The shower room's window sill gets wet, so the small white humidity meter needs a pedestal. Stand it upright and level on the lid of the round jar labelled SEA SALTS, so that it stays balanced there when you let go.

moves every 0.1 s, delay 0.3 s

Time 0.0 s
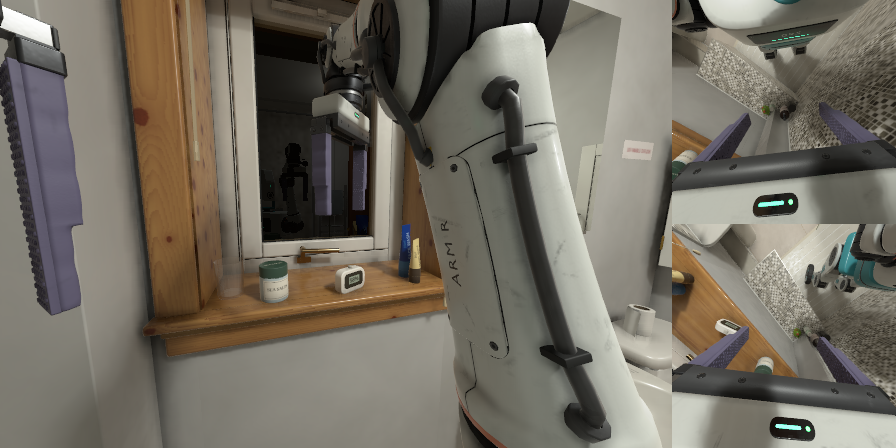C507 R504508351500600500451500413128e518477286 L454515262500600500452500412128e463479194

hold
R502504505501501501500
R505509513502503503500e497501500
R509516523504505505500e492502502
R512523532506506507500e488503504
R513527538507508509500e486505507
R514529540508509510500e485506511
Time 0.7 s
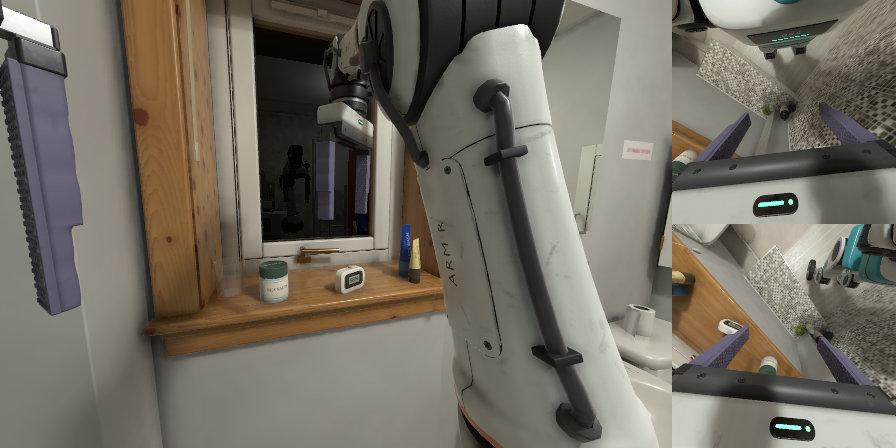C507 R506512356496600503448501415128e516477287 L454515262500600500452500412128e463479194

R514530541509510510500e484508514
R512531542509510510500e484510517
R510532540509509510500e489509518
R509532538509509509500e497505515
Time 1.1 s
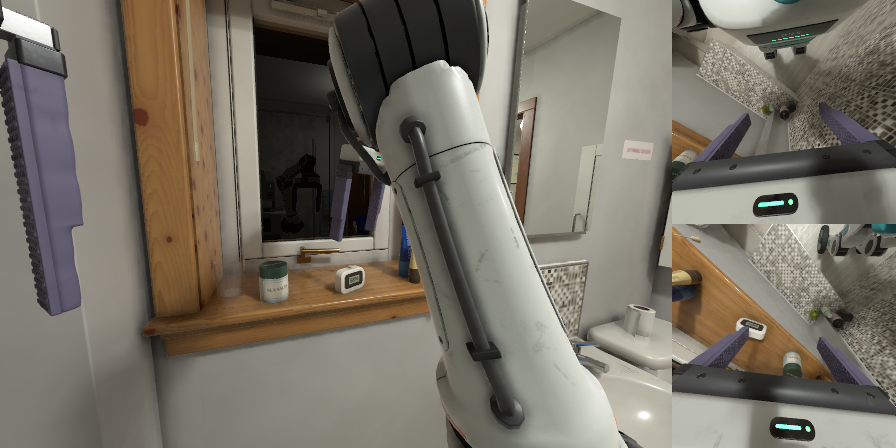C507 R513525373482597516437501423128e510480292 L454515262500600500452500412128e463479194

R506530532508508507500e502503511
R501526525506506506500
R498521517504504505500
R497516511502503503500
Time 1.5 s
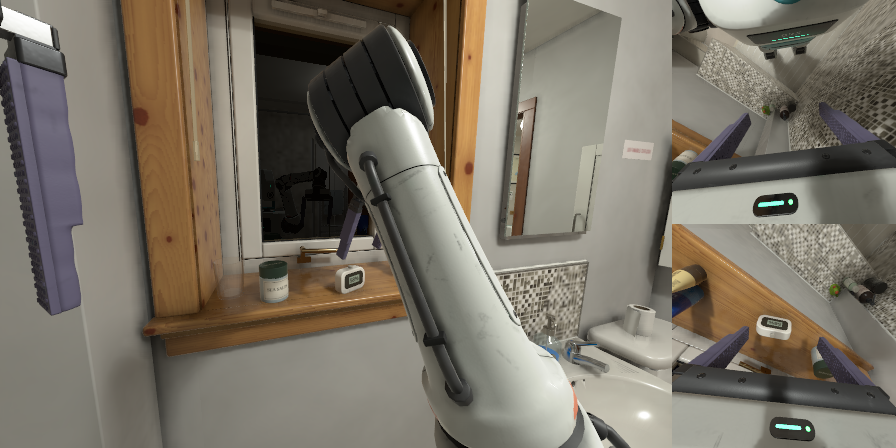C507 R517539390472591531427501432128e508482299 L454515262500600500452500412128e463479194

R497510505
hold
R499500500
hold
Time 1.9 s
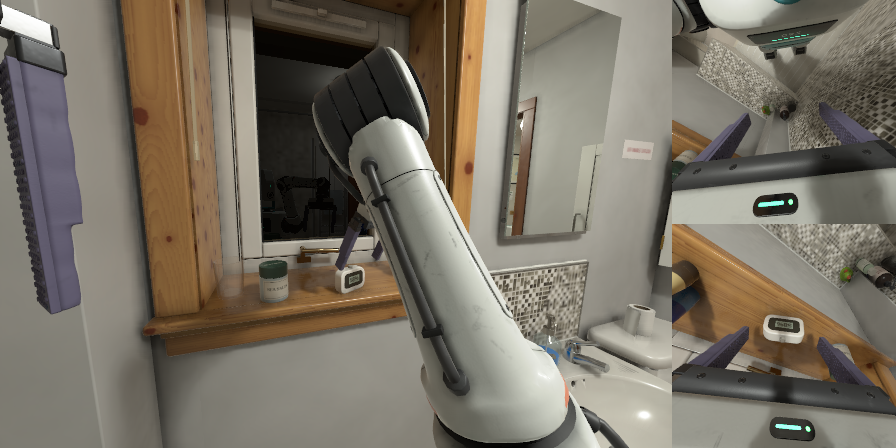C507 R516546395469588535424499435128e508483302 L454515262500600500452500412128e463479194

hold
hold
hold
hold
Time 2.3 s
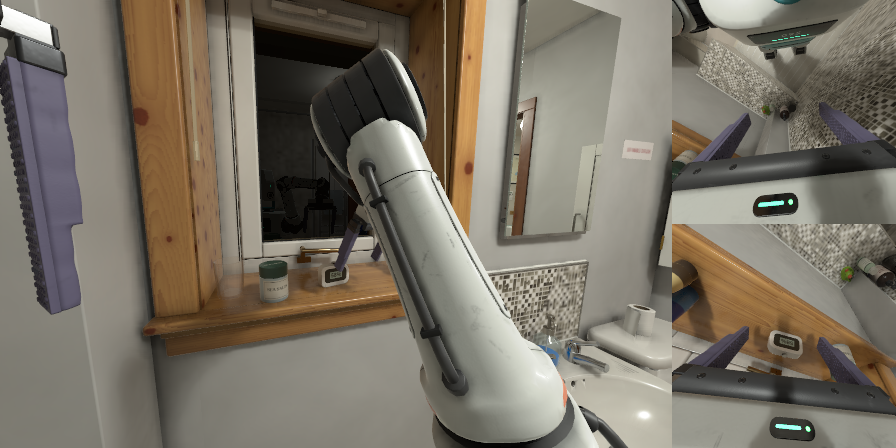C507 R516546395470588535424500435128e508483302 L454515262500600500452500412128e463479194

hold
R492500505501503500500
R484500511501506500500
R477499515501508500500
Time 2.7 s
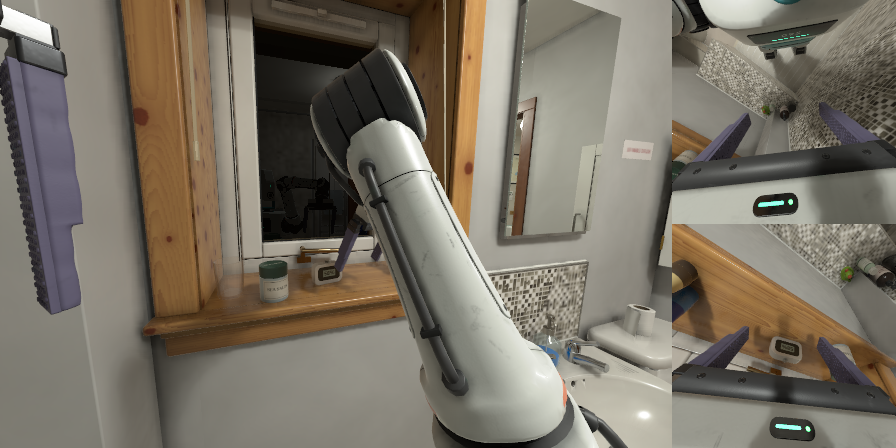C507 R516546395470588535424500435128e508483302 L454515262500600500452500412128e463479195

R473499518501510500500
R474499517501510500500e482511504
R477499515501508501500e487509504
R482498512501506501500e489508504
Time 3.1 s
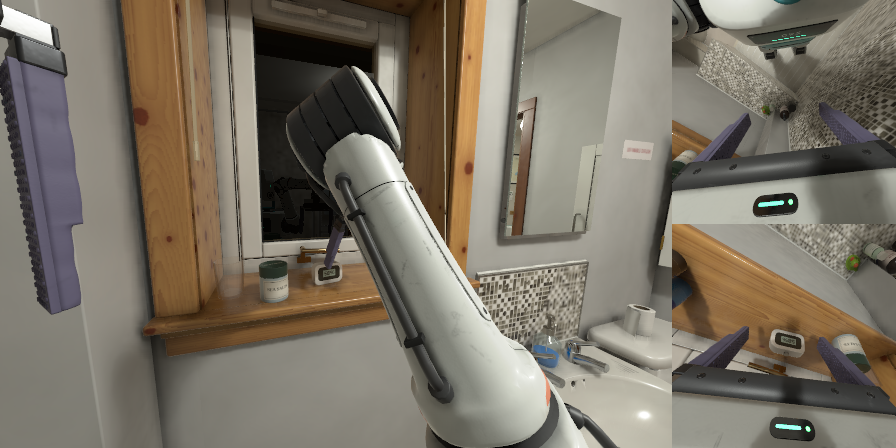C507 R506546402474588540416500445128e500488303 L454515262500600500452500412128e463479194

R487499509501505500500e492506503
R493500505e496503501
hold
hold
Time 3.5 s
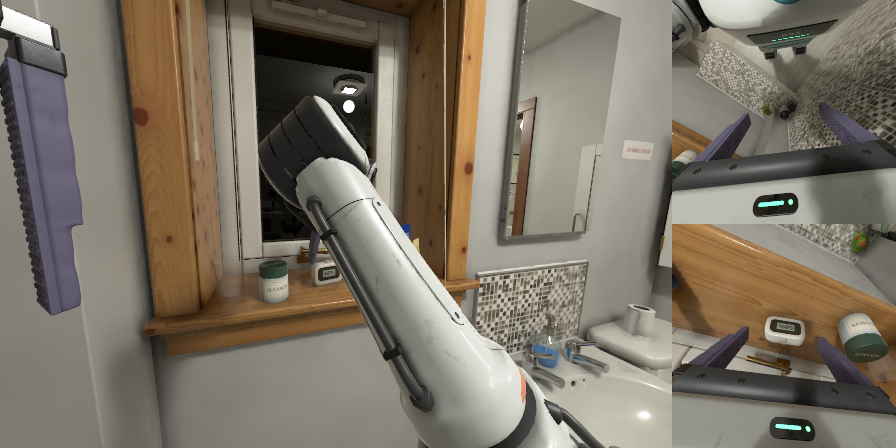C507 R498545407478588543411501455128e495491305 L454515262500600500452500412128e463479194

hold
R498508504
R495517508499500500500
R494525512
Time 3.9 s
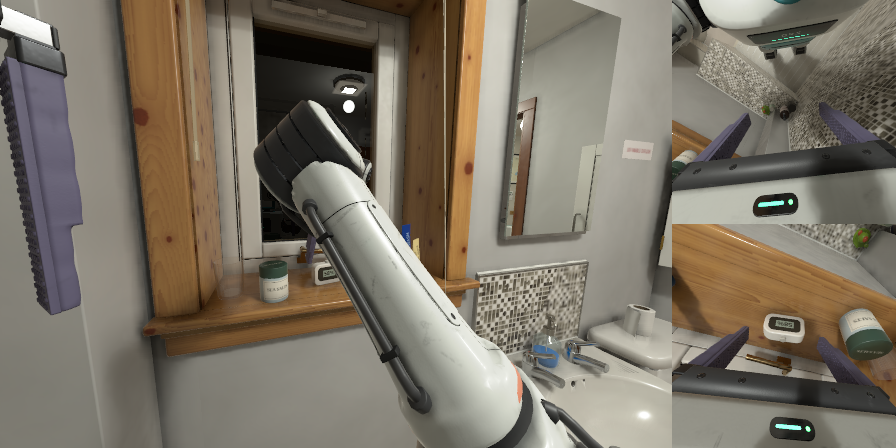C507 R497545408479587544411501455128e495492305 L454515262500600500452500412128e463479194

R493528514500500501500
R493526512
R495521510
R496516507
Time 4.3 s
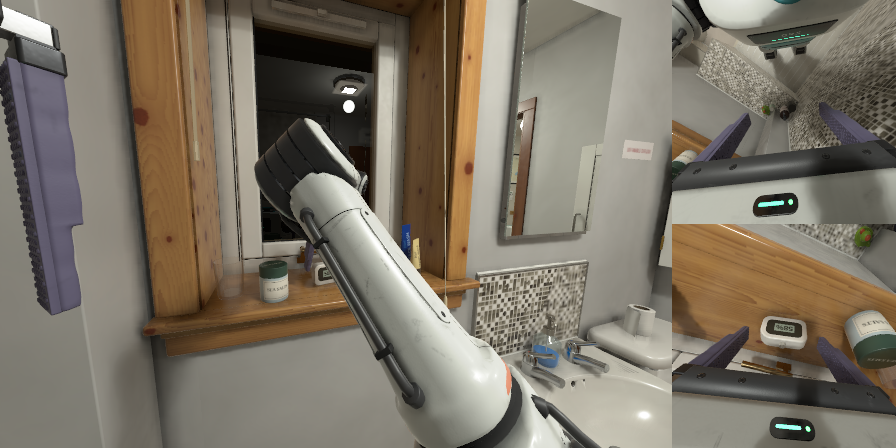C507 R495555412478588543411500455128e493496310 L454515262500600500452500412128e463479194

R497510505
R499505503
hold
hold
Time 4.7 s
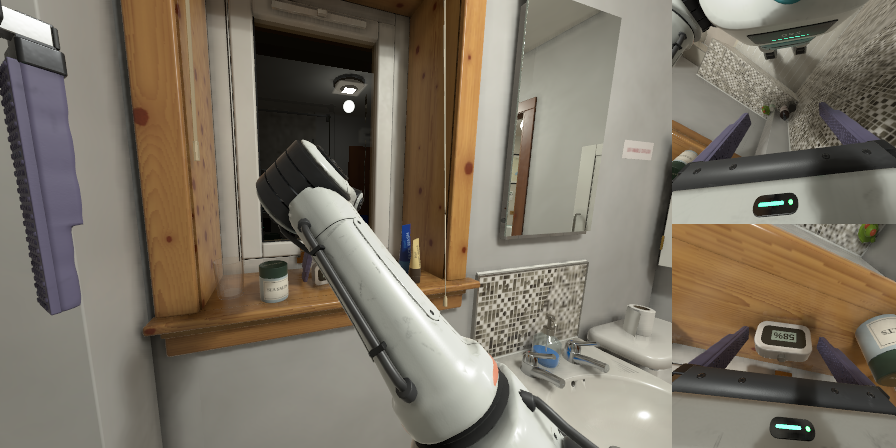C507 R493563416478588543411499455128e492499314 L454515262500600500452500412128e463479194

R500500500500500500460
R500500500500500500460
R500500500500500500460
hold
R500500500500500500460
R500500500500500500481
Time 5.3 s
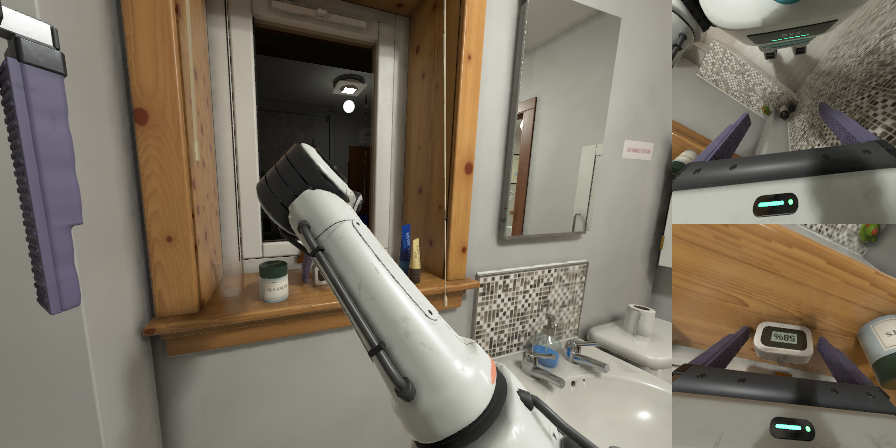C507 R493563416478587543411500455125e492499314 L454515262500600500452500412128e463479194

hold
hold
hold
hold
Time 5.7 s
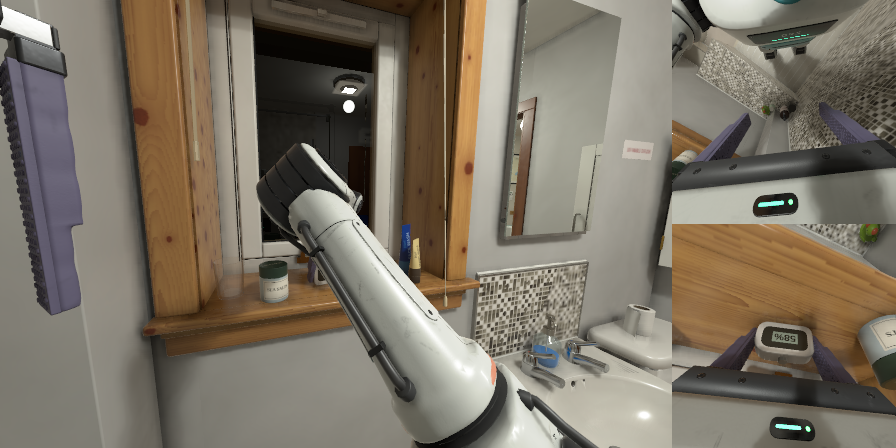C507 R493563416478587543411499455093e492499314 L454515262500600500452500412128e463479194

R499489499
R498476498
R495463496500499500500e507491495
R490455493500498500500e508490494
R483453488500497500500e504491491
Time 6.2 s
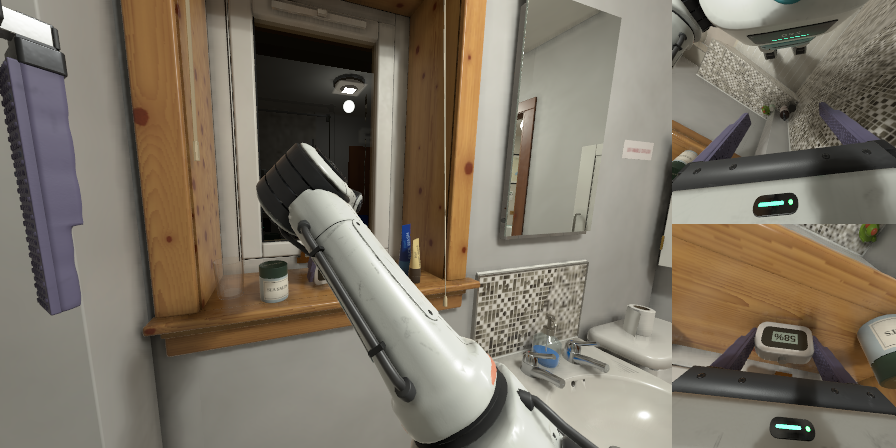C507 R493560416478587543411499455093e492498313 L454515262500600500452500412128e463479194

R476457482500496500500e500492487
R468468476500496500500e494494482
R461480471500496500500e488497477
R458491470500496500500
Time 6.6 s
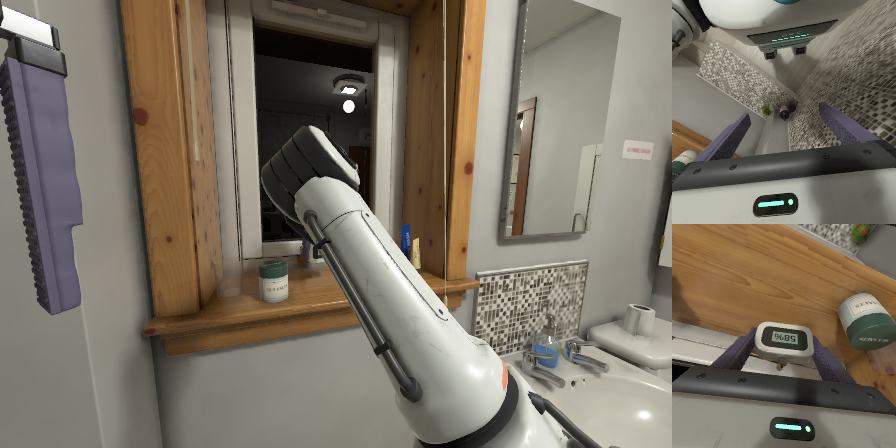C507 R487541412476588542412500452093e494494309 L454515262500600500452500412128e463479194

R460499470500496500500
R466505474
R473508480
R483511488
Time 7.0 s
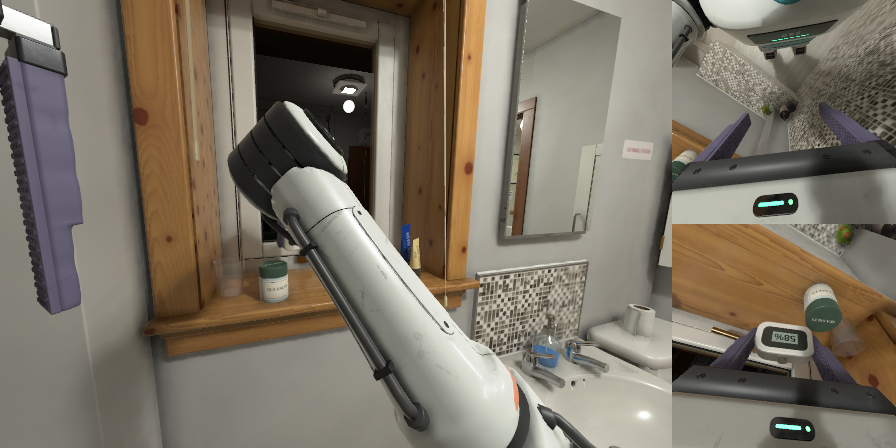C507 R470533399474587541415500447093e487494297 L454515262500600500452500412128e463479195

R492512494
R497508497
hold
hold
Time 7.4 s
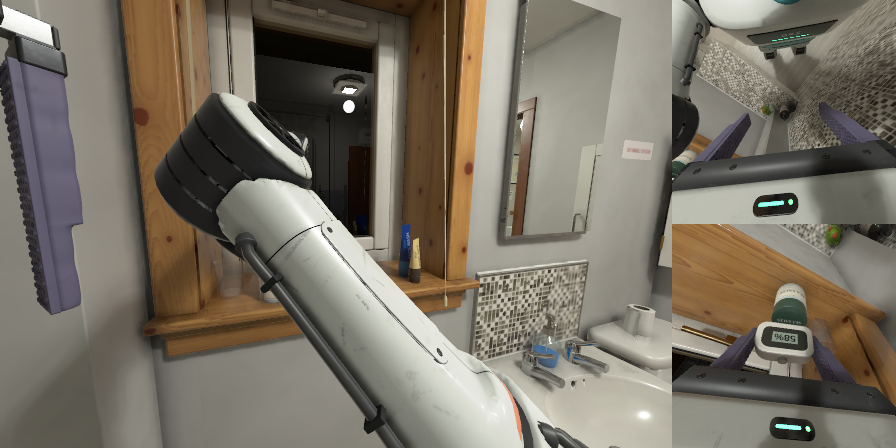C507 R460537392474587541416500446093e482496291 L454515262500600500452500412128e463479195

hold
hold
R501502501
R501504500
R500505500
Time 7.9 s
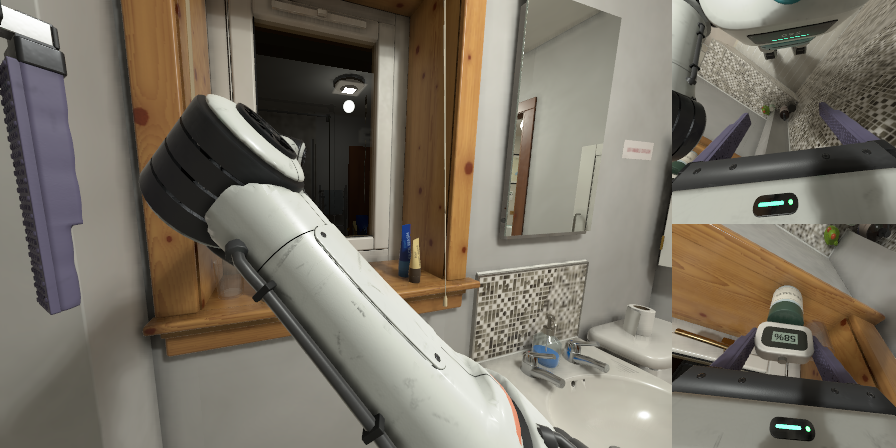C507 R459538391474588540416500446093e481497291 L454515262500600500452500412128e463479194

R500504500
R500503500
R500502500
R500502500
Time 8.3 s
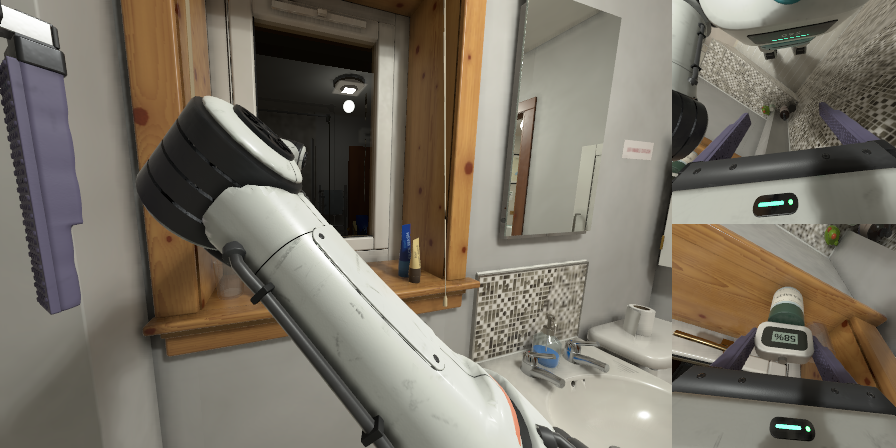C507 R459540391474588541416500446093e481497290 L454515262500600500452500412128e463479194

hold
hold
R500500500500500500500
hold
hold
hold
R500500500500500500523
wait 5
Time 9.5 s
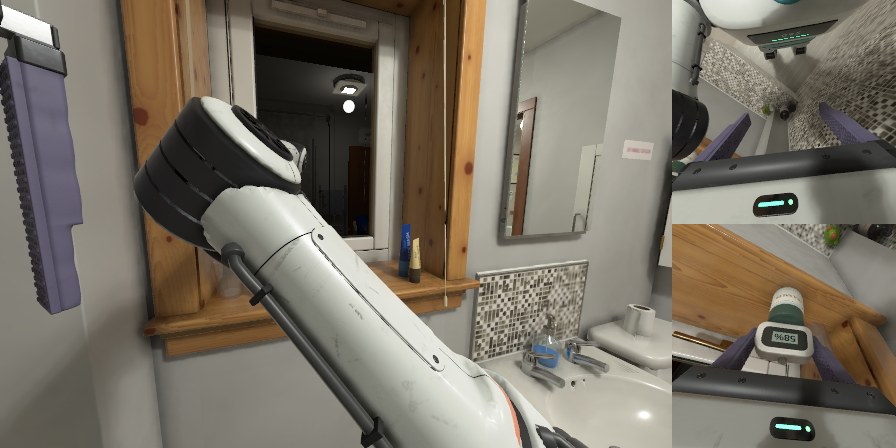C507 R459540391473587541416499446093e481497290 L454515262500600500452500412128e463479194

R501498499
R503493496
R505485492
R508477489
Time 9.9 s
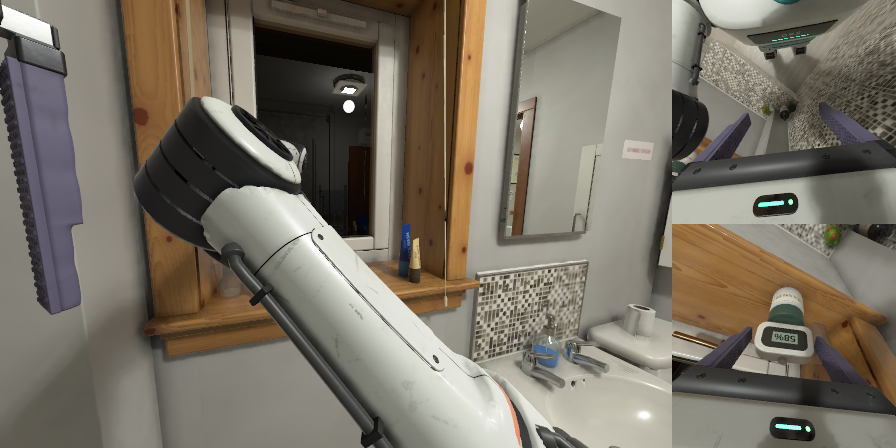C507 R459540391473587541416499446116e481497290 L454515262500600500452500412128e463479194

R509470486
R510466484
R510466485
R509471487
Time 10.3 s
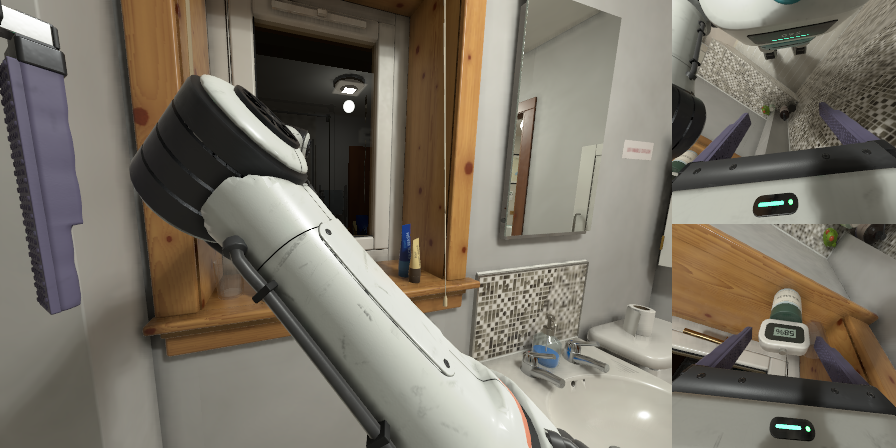C507 R463531386473587541416500446116e483494287 L454515262500600500452500412128e463479194

R507478490e511491498
R505484493
R504489495
hold
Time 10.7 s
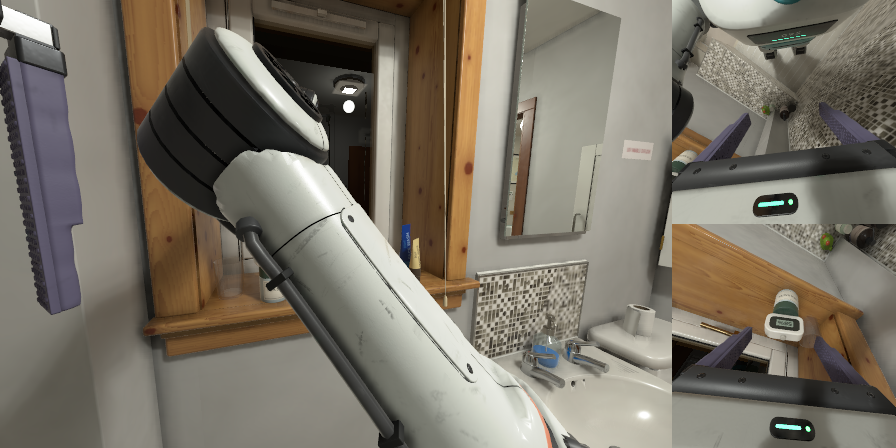C507 R466518380473587541416500446116e488490285 L454515262500600500452500412128e463479195

hold
hold
R500500500
hold
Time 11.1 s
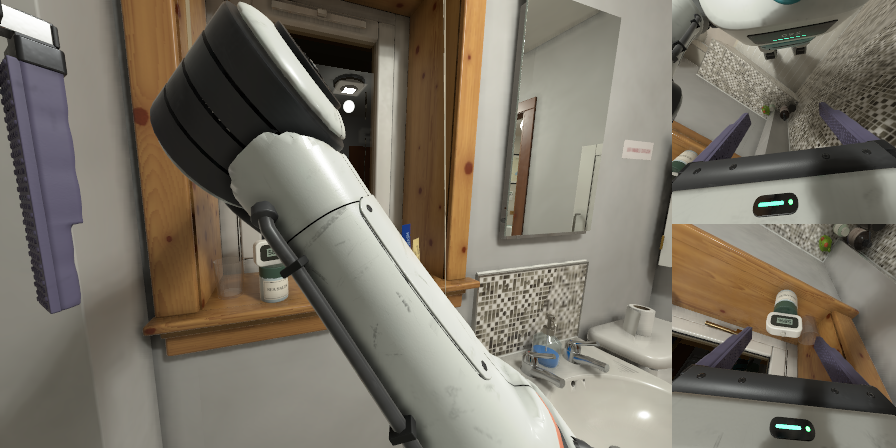C507 R467515379473587541416500446116e489489284 L454515262500600500452500412128e463479195

hold
hold
hold
hold
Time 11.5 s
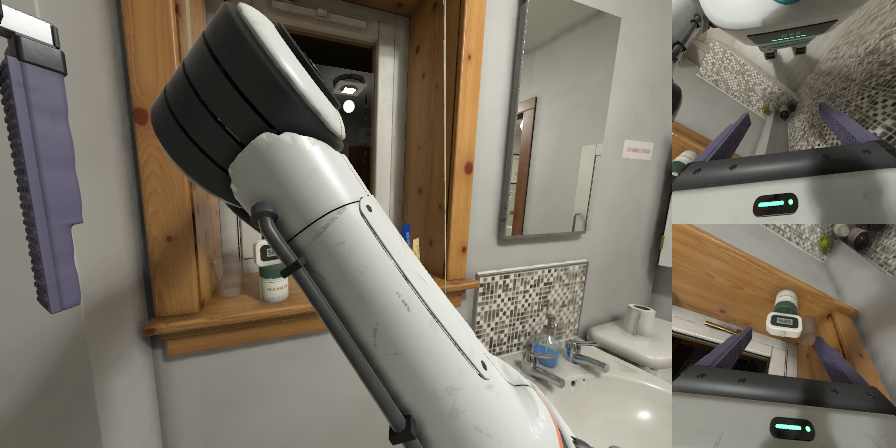C507 R467515379473587541416500446116e489489285 L454515262500600500452500412128e463479195

hold
hold
hold
hold
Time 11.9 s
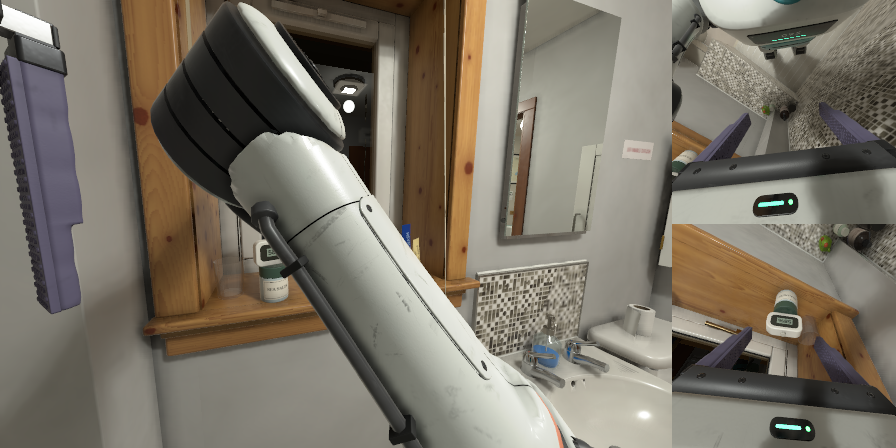C507 R467515379473587541416500446116e489489284 L454515262500600500452500412128e463479195

done
